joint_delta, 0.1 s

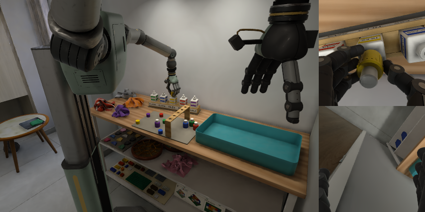R joints -26 141 25 98 -69 42 40, 516 -383 511, 0 0 -100, 0 100 0, 126, tips 0 -75 145, 23 74 147, 0 74 147, -23 74 147. L joints 67 82 -99 67 -58 12 36, 374 681 138, 3 -4 -100, -74 67 -5, 31, tips 0 23 145, 23 -20 146, 0 -26 147, -23 -20 147. Torso joints 925. Base. Camera 289 -753 670, -2 91 -41, 100 0 -5

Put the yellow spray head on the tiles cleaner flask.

L512485488476484509232485t500494499i500502500m500509498r500502499 B500500500
